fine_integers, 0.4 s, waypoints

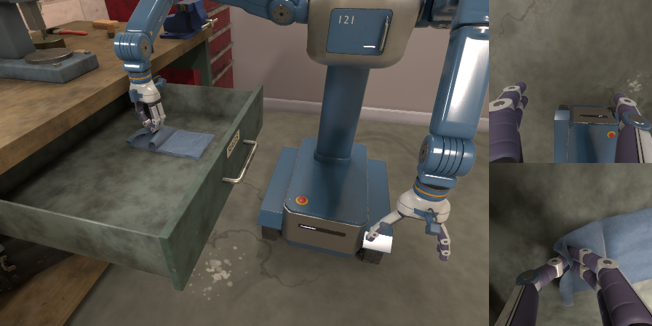R 446 -544 655, -1 0 -100, 19 98 0, 0, tips 0 -9 146, 12 4 147, -12 4 147. L 590 175 539, 5 -1 -100, 1 -100 1, 126, tips 0 75 145, 12 -74 147, -12 -74 147. Camera 1103 -30 1085, -76 -26 -59, -30 95 -3
44578,-54425,65476,-3030,-31189,59,0,0,-925,14589,1151,386,14709,-1152,386,14670,58994,17504,53912,31344,127,779,12610,0,7514,14545,1152,-7400,14657,-1151,-7402,14656

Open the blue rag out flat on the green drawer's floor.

44549,-54415,65438,-3029,-31183,62,9600,0,-5872,14519,1151,5562,14707,-1152,5578,14703,59004,17514,53906,31357,140,782,12610,0,7514,14544,1151,-7402,14656,-1152,-7403,14656
